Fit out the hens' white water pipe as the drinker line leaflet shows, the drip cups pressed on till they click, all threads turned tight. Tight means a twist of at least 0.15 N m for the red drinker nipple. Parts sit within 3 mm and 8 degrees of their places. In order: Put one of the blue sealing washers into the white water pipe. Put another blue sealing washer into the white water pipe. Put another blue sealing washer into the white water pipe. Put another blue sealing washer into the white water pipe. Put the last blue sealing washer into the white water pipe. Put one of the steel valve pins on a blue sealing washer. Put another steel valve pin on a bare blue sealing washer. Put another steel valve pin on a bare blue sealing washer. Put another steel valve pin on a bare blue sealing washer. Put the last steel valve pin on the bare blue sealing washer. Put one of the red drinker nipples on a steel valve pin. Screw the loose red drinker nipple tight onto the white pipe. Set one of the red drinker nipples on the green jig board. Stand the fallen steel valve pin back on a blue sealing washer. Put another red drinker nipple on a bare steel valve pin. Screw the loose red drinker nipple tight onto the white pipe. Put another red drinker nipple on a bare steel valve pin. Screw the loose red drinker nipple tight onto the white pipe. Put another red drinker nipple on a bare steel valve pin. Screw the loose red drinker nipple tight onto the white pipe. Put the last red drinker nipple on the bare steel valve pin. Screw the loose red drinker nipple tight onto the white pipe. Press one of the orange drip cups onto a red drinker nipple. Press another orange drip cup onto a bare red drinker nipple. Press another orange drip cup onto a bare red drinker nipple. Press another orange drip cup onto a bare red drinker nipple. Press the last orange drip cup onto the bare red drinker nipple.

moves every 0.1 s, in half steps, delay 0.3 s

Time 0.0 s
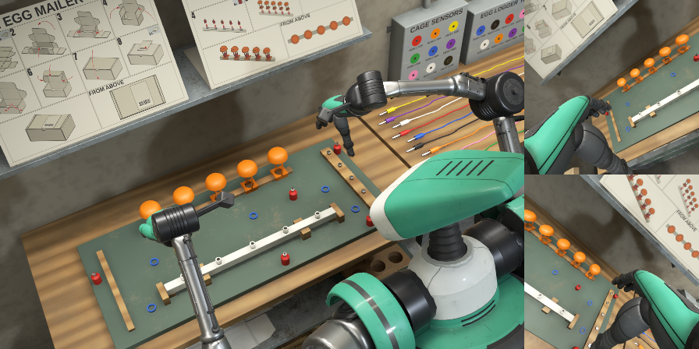C545 R517745520500600501448500585096t515488623i521606624m504606625r487607622l472604602e607725525 L436740442500600500552500414096t515512623i521394624m504394625r487393622l472396602e472750365

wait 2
R498502494495500504500
R493506488488498507500
R490510480481498511500e510506507
R487510470472498516500e516506508
R485510459463500520500e520510510 L502498499
R482508449451500524500e521516515
R482502441440502527500e528518517
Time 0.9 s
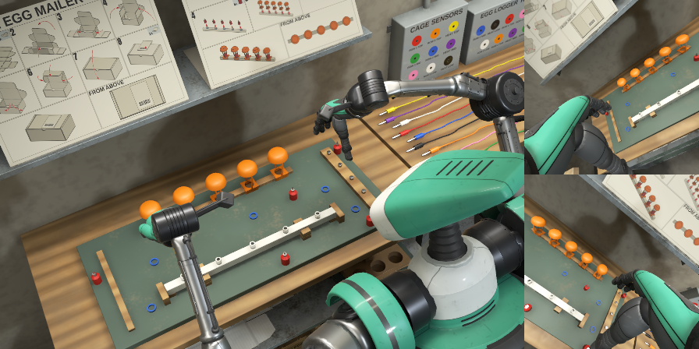C545 R515746517495599491447505585096t515488623i521606624m504606625r487607622l472604602e608726526 L436740442500600500552500414096t515512623i521394624m504394625r487393622l472396602e472750365

R483488433431506528500e530520517
R487474425421510531500e534524519
R490458426410514529500e538530521
R496438434399518528500e541530519
R499420448388522523500e541534519
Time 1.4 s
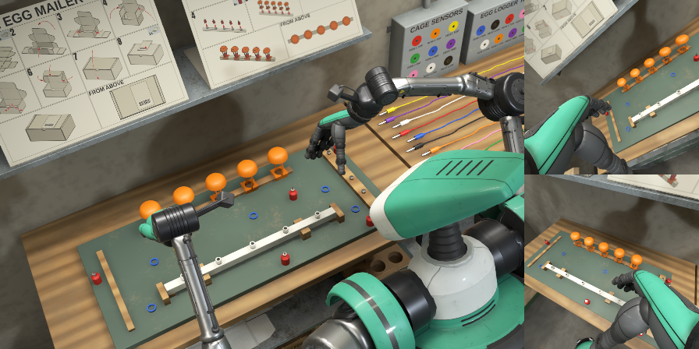C545 R510746500473579446445534576096t515488623i521606624m504606625r487607622l472604602e614729529 L436740442500600500552500414096t515512623i521394624m504394625r487393622l472396602e472750365

R505402469379524518500e548536517
R510390497371528514500e551538515
R515388531362530508500e552542514
R519392566355530503500e556544511
R524404599351528501500e552542506
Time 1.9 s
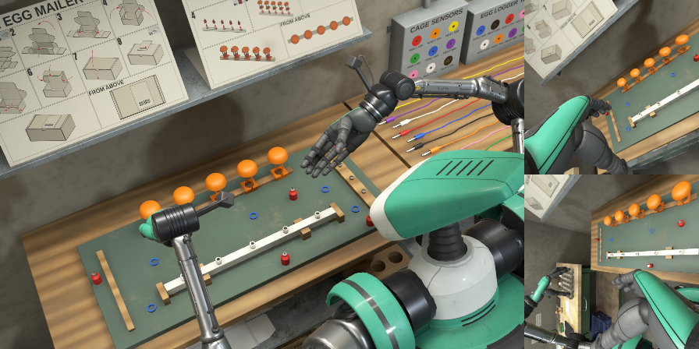C545 R508724485449498414444577531096t515488623i521606624m504606625r487607622l472604602e624737534 L436740442500600500552500414096t515512623i521394624m504394625r487393622l472396602e472750365

R528424626347528499500e554540502
R533452645346526497500
R538488656348526496500
R543528659349526495500
R549564650354526494500e547534490
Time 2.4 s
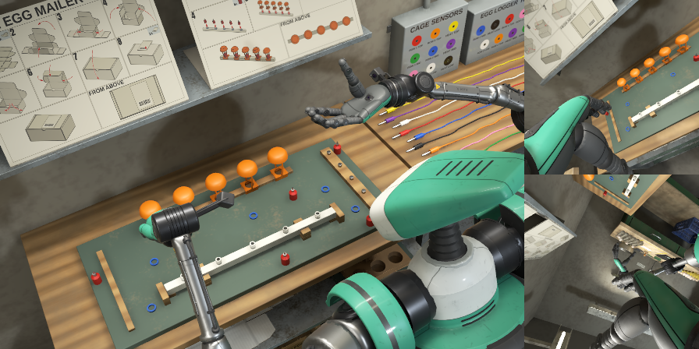C545 R513697510433426492441560446096t515488623i521606624m504606625r487607622l472604602e637746536 L436740442500600500552500414096t515512623i521394624m504394625r487393622l472396602e472750365

R553598632358526493500
R558626609362528492500
R564640580368532490500
R570650550376532487500
R571650522385534486500
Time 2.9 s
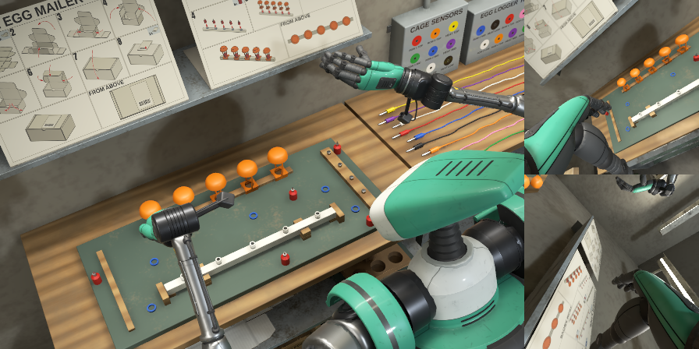C545 R525713551440484578426476438096t515488623i521606624m504606625r487607622l472604602e650755534 L436740442500600500552500414096t515512623i521394624m504394625r487393622l472396602e472750365

R572644499394534484500
R572630479404534481500
R572616466416530480500
R569598456426528480500
R564582452435526479500
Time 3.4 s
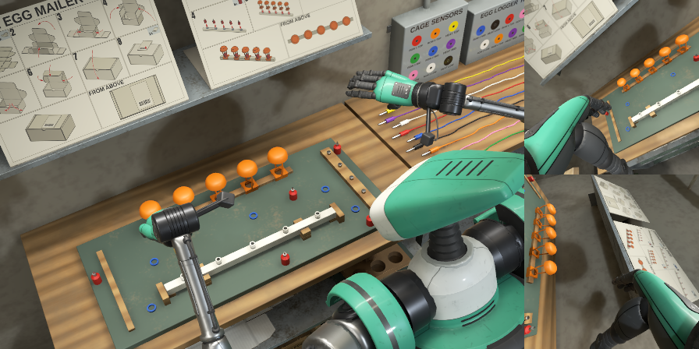C545 R544754559467571562412453506096t515488623i521606624m504606625r487607622l472604602e660761529 L436740442500600500552500414096t515512623i521394624m504394625r487393622l472396602e472750365

R557566453445522479500
R548552457456518481500
R538538464466516485500
R529524471476512488500
R519514481484506492500
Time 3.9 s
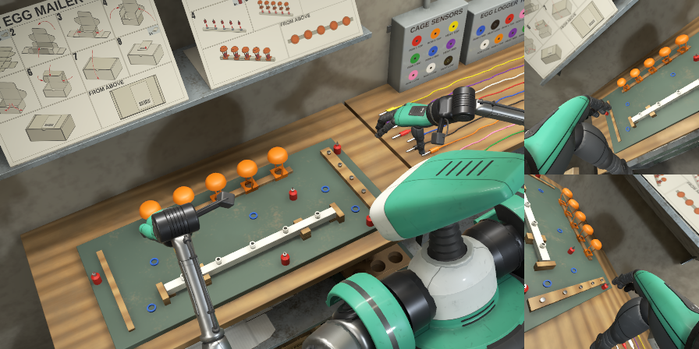C545 R562778546492598516413485547096t515488623i521606624m504606625r487607622l472604602e666765525 L436740442500600500552500414096t515512623i521394624m504394625r487393622l472396602e472750365

R508506491492502496500
R503502498
hold
hold
hold
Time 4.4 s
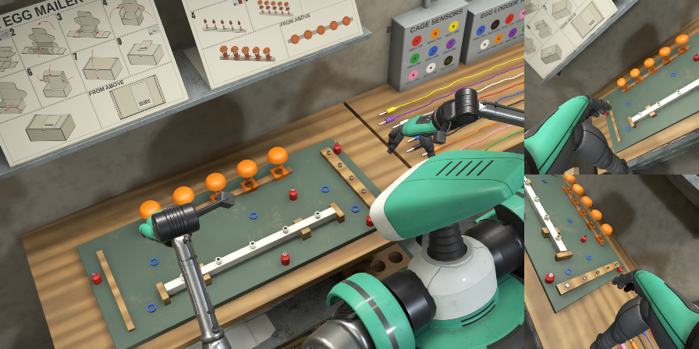C545 R568783540500600500416500555096t515488623i521606624m504606625r487607622l472604602e668766523 L436740442500600500552500414096t515512623i521394624m504394625r487393622l472396602e472750365

L498502501
L494510505500498497500
L484528512502498493500
L473548525504496489500e472538513
L468566544505496486500e461554524
L470580564506496485500e455562536
L479592590504498485500e449566553
L496592612502502486500e447564569
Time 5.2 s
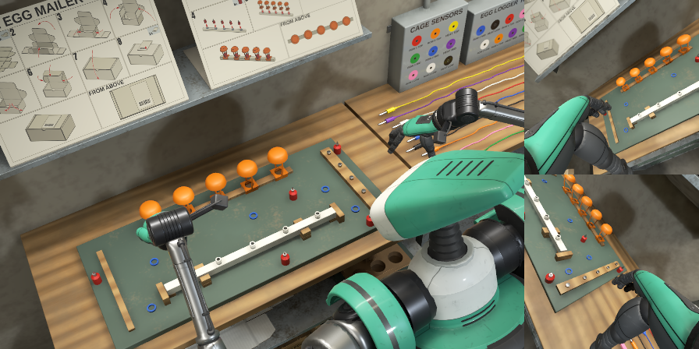C545 R568783540500600500416500554096t515488623i521606624m504606625r487607622l472604602e668766523 L433745444504600502553499415096t515512623i521394624m504394625r487393622l472396602e470754367

Re501500502 L516588635500508490500e449558585
L539580650498510497500e453548597
L563564655498514504500e463530605
L580552652497516510500e471518609
L590536642500518513500e481502606
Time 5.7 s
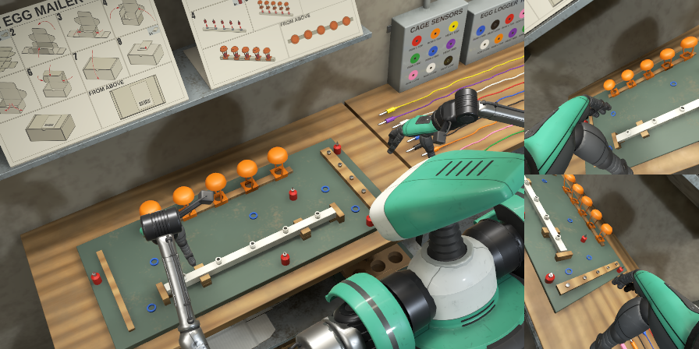C545 R568783540500600500416500554096t515488623i521606624m504606625r487607622l472604602e668766523 L430768469517598504552495415096t515512623i521394624m504394625r487393622l472396602e456770382

L593526623500516517500e490492597
L588516599501514519500e496488582
Re502494499 L576512576500512517500e501486569
L555506554502510513500e503486548
L533502531503506508500e502492523
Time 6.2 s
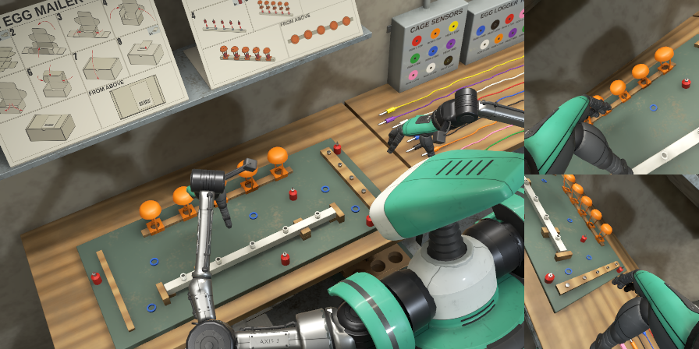C545 R568783540500600500416500554096t515488623i521606624m504606625r487607622l472604602e668767524 L450781505510600500540496408096t515512623i521394624m504394625r487393622l472396602e450774409

L513502510e502496509
L503500500500500500500
hold
hold
hold
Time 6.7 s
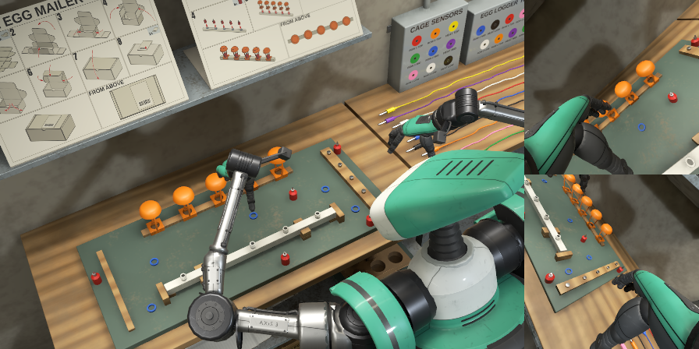C545 R568783540500600500416500554096t515488623i521606624m504606625r487607622l472604602e668766523 L462783518500600500534500406096t515512623i521394624m504394625r487393622l472396602e450771421

Li499500500m500505500r500501500
Li497500500m500529496r500518501l500505503
Li496500500m501553477r500547490l503533506
Li495500500m502553460r502563461l507560489
Lm502532455r503544450l507558460
Lr502518457l502530455
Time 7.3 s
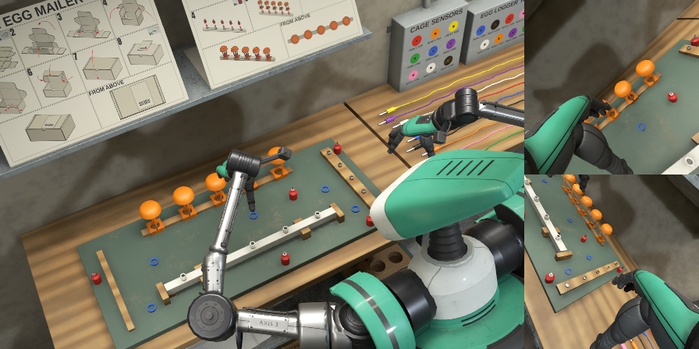C545 R568783540500600500416500554096t515488623i521606624m504606625r487607622l472604602e668766523 L462783518500600500534500406096t515512623i520394624m504403625r487398622l472397603e450771420

Lm500501489r501502480l501505469
Lm500500497l501499491
Lr500500497l501500496
R508498507 L508504504t500495502i500510502
R520498520 L522512513t500490501i500516500r500500499
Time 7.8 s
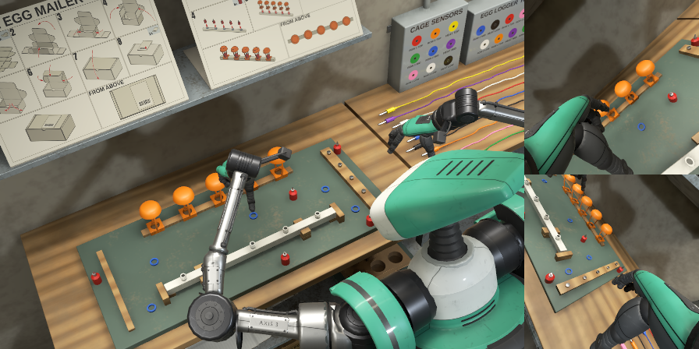C545 R568783540500600500416500554096t515488623i521606624m504606625r487607622l472604602e668766523 L462783518500600500534500406072t515512623i515395624m506456576r490459569l478461564e450771420

R540496540500502500500 L543524528t500489501i500516497
R560496560 L563538545t500489500i500512490
R573494575500504500500 L578546554t500490496i501511484
R580494580 L583550555t500488489i501511487
R580494580502504499500 L583552555501500502500t500488483i501510492e519510563
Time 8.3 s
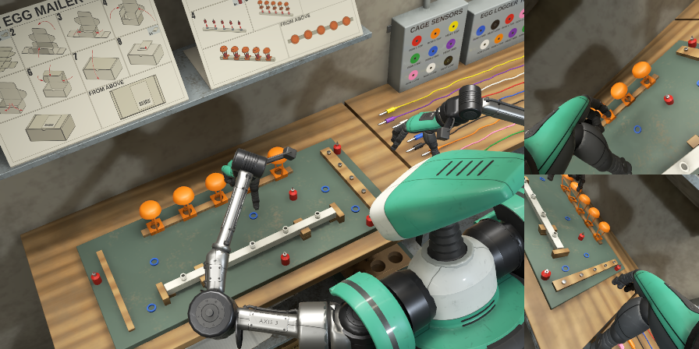C545 R572782544500600500416500555096t515488623i521606624m504606625r487607622l472604602e671767521 L466785520500600500534500406055t515503624i515410624m506456575r490460566l479461560e450772423

R578494579 L583552555t500491486i501509498
R578494579500504500500 L582550556t501490492i501505500
R578494579501504502500 L582552556t501490497i500504500
R570494570 L583552555t500494499i501506498m500500499r500500499l500499499
R553496555502502499500 L582554554t500502500i500501500r499500500l500500499
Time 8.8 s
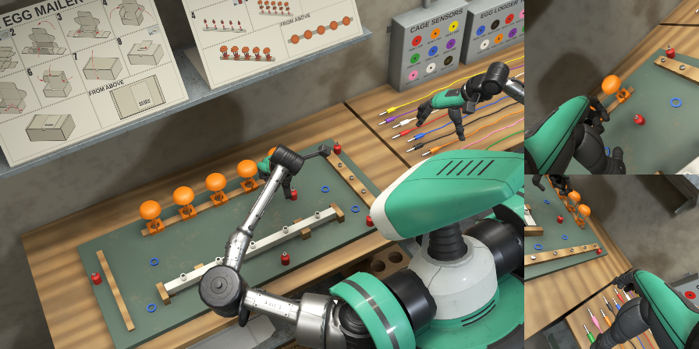C545 R591781565500600500418500557096t515488623i521606624m504606625r487607622l472604602e677769513 L487798535500600500534500406028t516485609i517428608m506456575r490460566l479461560e455775440

R533496535 L569550546t501500500r500500501e540514555
R516498515 L549544533t501498500r500500501e529510536
L529528519t500493498i501507497r500500499
L512514506t501485495i503515493m500500497r500500497l501499498
Lt500499500i500499500m500500501r500500499l501500500
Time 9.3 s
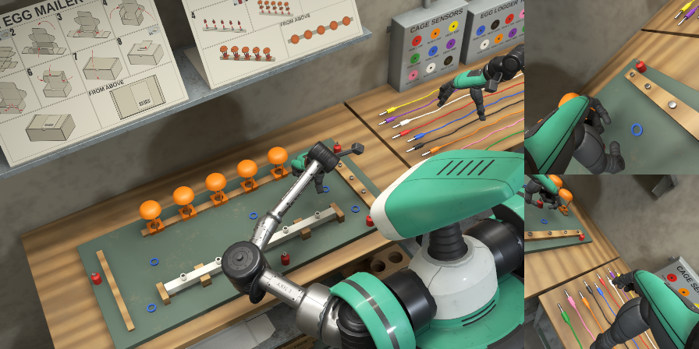C545 R607780581500600500419500559096t515488623i521606624m504606625r487607622l472604602e678770512 L508812548500600499534499406020t517479607i517432608m506456574r490460566l478461559e465780458

Lm500500501r500500501l500500501
hold
hold
L510510493
L515522486
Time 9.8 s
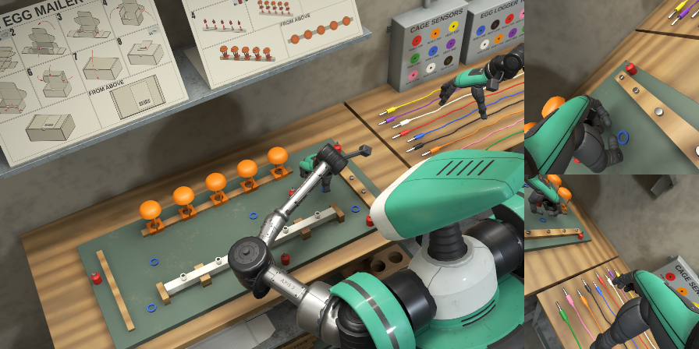C545 R607780581500600500419500559096t515488623i521606624m504606625r487607622l472604602e678770512 L511816551500600500534500406010t517471605i518435606m506456574r490460565l479461559e468781460

L512528489
L504522495
L502512499
hold
hold
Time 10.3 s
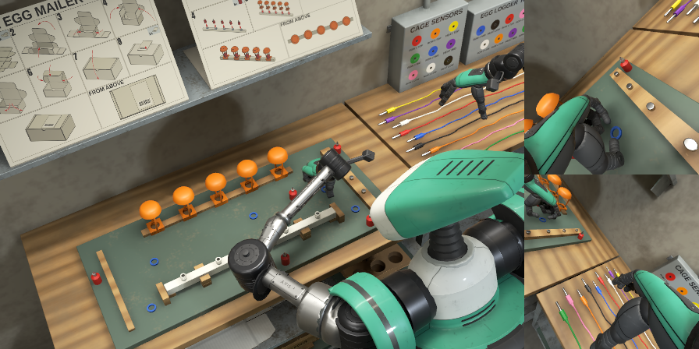C545 R607780581500600500419500559096t515488623i521606624m504606625r487607622l472604602e678770512 L513820549500600500534500406015t517474606i517432607m506456574r490460566l478461560e468783460

hold
L500500500
L500502500
hold
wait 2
Lt500495501i500504501
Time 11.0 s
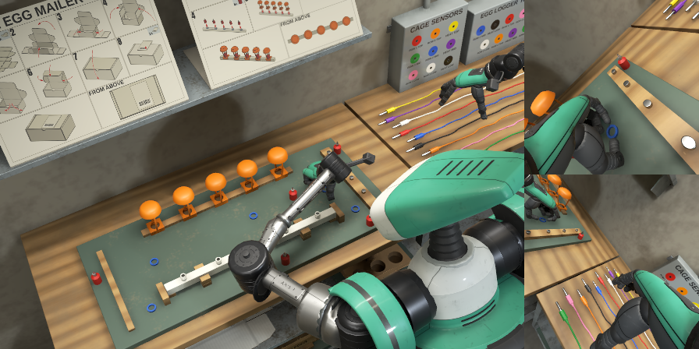C545 R607780581500600500419500559096t515488623i521606624m504606625r487607622l472604602e678770512 L514821549500600500534500406015t517474606i517432607m506456574r490460566l478461560e468784460

hold
Lt500496500i500504500
L500502500i500505500
Lt500499499i500505500
Lt500503500i500501500
Lt500500499i500501499r500500499l501500499
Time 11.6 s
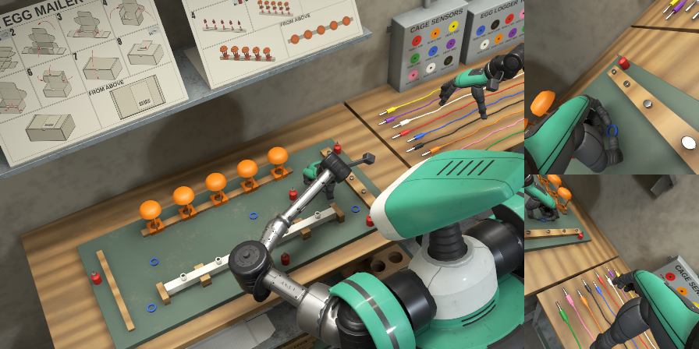C545 R607780581500600500419500559096t515488623i521606624m504606625r487607622l472604602e678770512 L514821549500600500534500406009t517470607i518436608m506456574r490460566l478461560e468784460

Lt500498498i500502498m500500497r500500497l501500498
L499496498l501500497
L499486498t501497499i501504499m500500497r500500497
L494468492502500499500m500500497r500500497l500500498
L485450476502500496500t500497499i501505498m500500497r500500497l500500498
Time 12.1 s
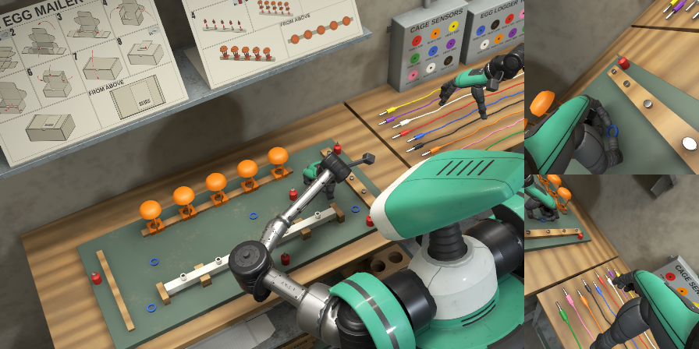C545 R607780581500600500419500559096t515488623i521606624m504606625r487607622l472604602e678770512 L514822549500600500534500406008t517470605i518437607m506456572r490460564l479461558e468784460

L467444455502500493500t500495499i501506498m500500497r500500497l500499498
R499498498 L447450432503500490500e448486426
L435464416503500488500t500494497i501507497m500500497r500499497l501499498e440492402
L431474410505500486500e444498384
L431482407504498485500m500500497l500499498e454502377
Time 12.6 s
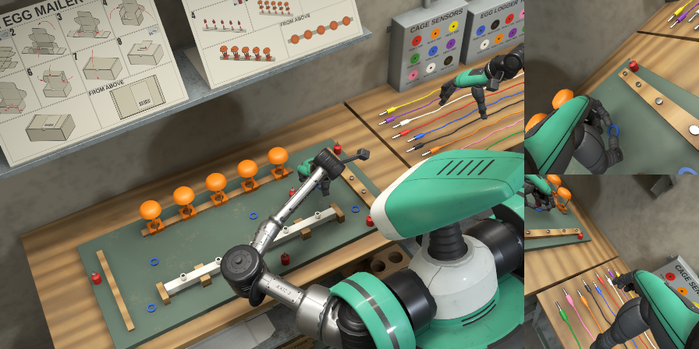C545 R607780581500600500419500559096t515488623i521606624m504606625r487607622l472604602e678770512 L509812543503600502534500406008t518470607i518438608m506456568r490460560l479460555e464782455

L430482405504498485500e464496367
L430486405504500485500m500499498r500499498l500499498
L431486407505500486500
L446492420503500490500
L468502444501500492500r499498499
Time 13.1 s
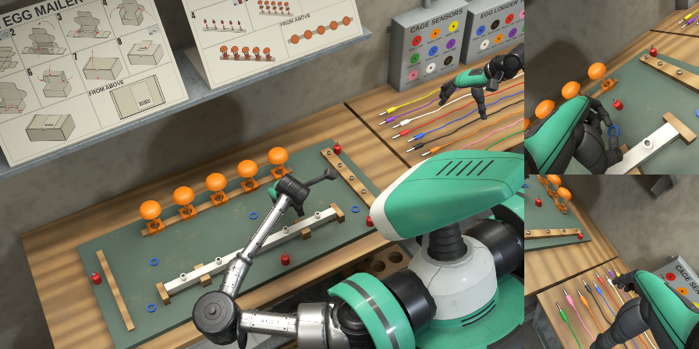C545 R607780581500600500419500559096t515488623i521606624m504606625r487607622l472604602e677770513 L492806520515599506535500406007t518470607i518438608m506456564r490459558l479459552e451781426

L489508471
L496508491
L499502498
hold
hold
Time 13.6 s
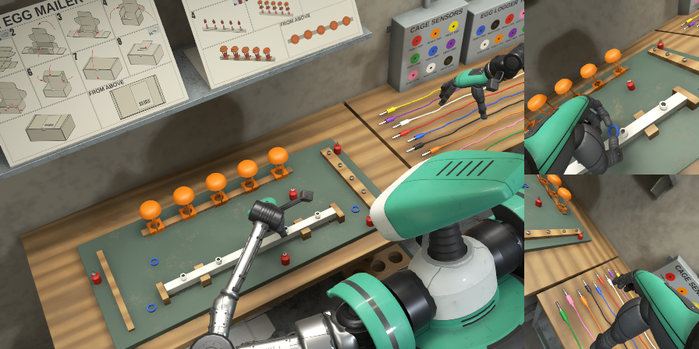C545 R607780581500600500419500559096t515488623i521606624m504606625r487607622l472604602e677770513 L483805505522597509535500406008t518470607i518438608m506455563r490457556l478458551e451778400

hold
L507508502496502495500
L511514504494502492500
L512518506496502491500
L510514507498502494500
L509510506
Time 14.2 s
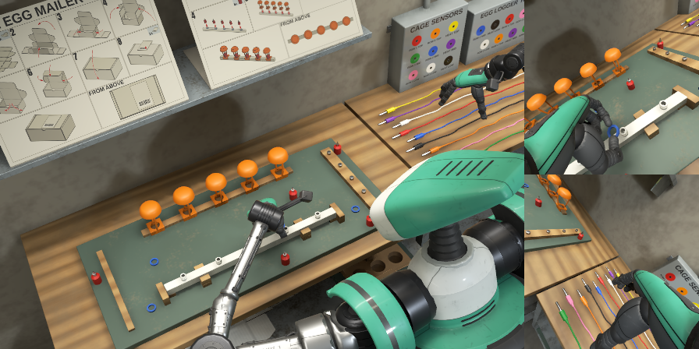C545 R607780581500600500419500559096t515488623i521606624m504606625r487607622l472604602e677770513 L483806505524597508534499406008t518470607i518438608m506455563r490457556l478458551e451778400

L507506502498500501500
L506506501498498507500
L503504500494498512500
L503504500491500519500
L501506502491500524500
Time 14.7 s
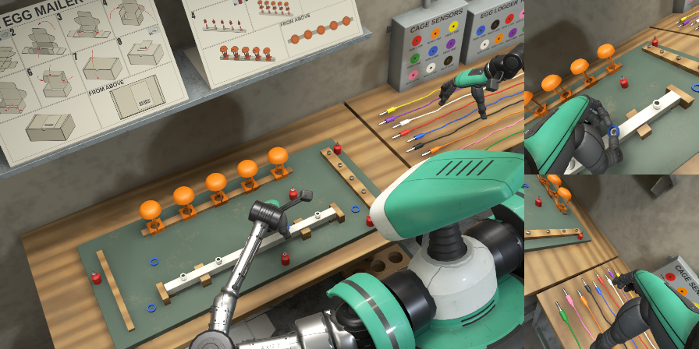C545 R607780581500600500419500559096t515488623i521606624m504606625r487607622l472604602e677770513 L486809506528596505533495406008t518470607i518438608m506455563r490457556l478458551e451780403

L503510500492500526500
L503510500493498520500
L502508499496498511500
L500504500498500504500
hold
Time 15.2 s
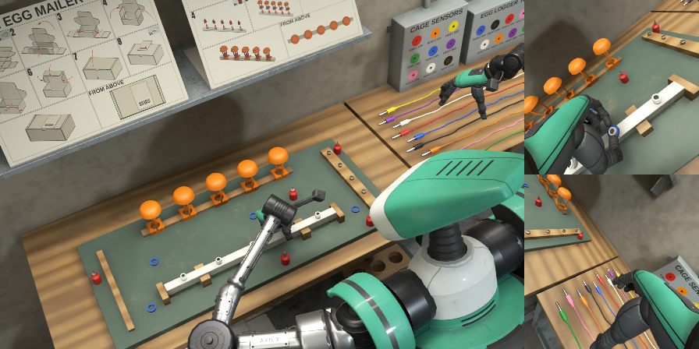C545 R607780581500600500419500559096t515488623i521606624m504606625r487607622l472604602e677770513 L486811507511599498534495406008t518470607i518438608m506455563r490457556l478458551e450780410

hold
Lt500495498i501505498
L500502500t500498499i500502499
L499500498t500501500i500499500
L500498497t500502500
L502494499t500503500i500498500
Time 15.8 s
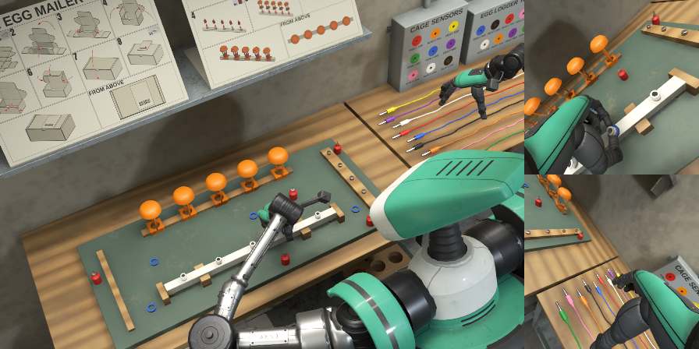C545 R607780581500600500419500559096t515488623i521606624m504606625r487607622l472604602e677770513 L486812507506600496535494407008t518470607i518438608m506455563r490457556l478458551e450781412

L500488500t499505500i499494500m500501503r500502502l500501501
L497474502t499506500i499493500m500501507r500501504l500501503e499486506
L492462509t499504500m500502507r500503504l501503504
L470466530501500502500m500500506r500501506l501501505
L448482551502502503500m500500504r500501503
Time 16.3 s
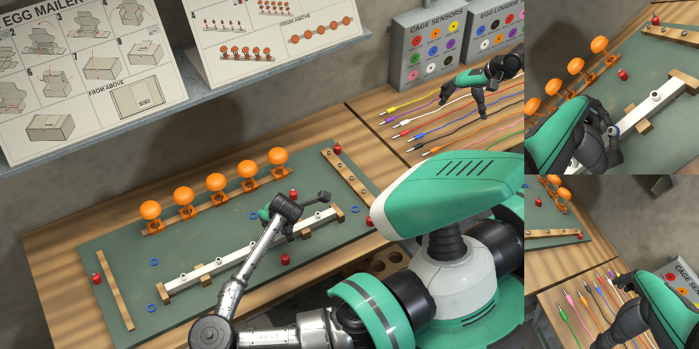C545 R607780581500600500419500559096t515488623i521606624m504606625r487607622l472604602e677770513 L486812506506600496535494407012t517473607i518435608m506456564r490457556l478459551e450781412

L435502563504502505500m500499503r500500503l500500503
L433516567505502506500m500500502r500500502
L433530564503502508500r500500502l500500502
L440538557m500500501r500500502e505510526
L459540538504500505500r500500502l501500502
